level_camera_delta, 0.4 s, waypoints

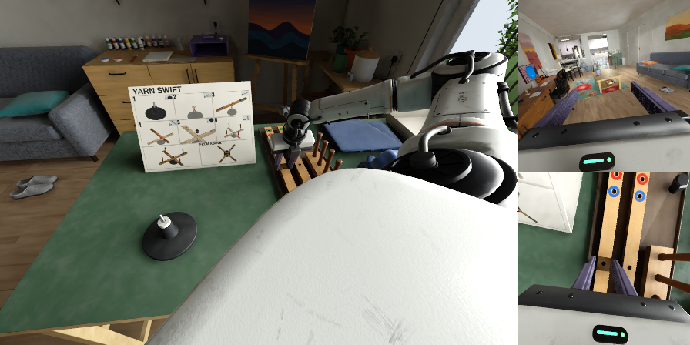R 92 504 560, -6 95 30, 98 0 18, 40. L -321 150 -660, -98 7 17, 17 0 99, 128. Base. Head -55 44. Camera 538, 0 69 72, 100 0 0

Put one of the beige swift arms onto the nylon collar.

R500509501500500500500 L501500499500501500500 B500500500 E501500
